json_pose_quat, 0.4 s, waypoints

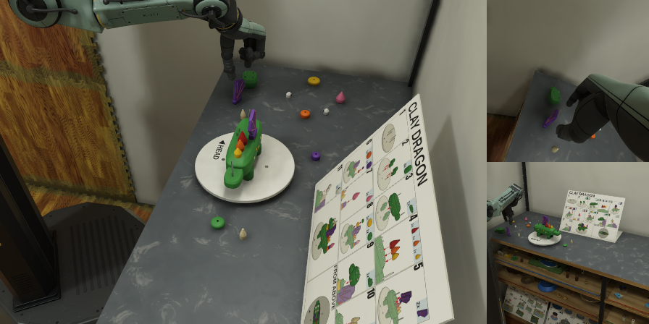R 571 -71 111, -1 -1 -100, 83 56 -1, 30, tips 19 22 148, 20 90 150, 8 52 90, -13 48 80. Base. Camera 251 -992 715, 24 68 -69, 94 -34 -1
{"arm": {"position": [0.571, -0.071, 0.111], "rotation": [0.003, -0.467, -0.884, 0.006], "gripper": 0.030, "thumb": [0.019, 0.022, 0.148], "index": [0.020, 0.090, 0.150], "middle": [0.008, 0.052, 0.090], "ring": [-0.013, 0.048, 0.080]}, "base": [0.000, 0.000, 0.000]}

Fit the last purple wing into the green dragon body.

{"arm": {"position": [0.574, -0.059, 0.093], "rotation": [0.004, -0.474, -0.880, 0.002], "gripper": 0.031}}
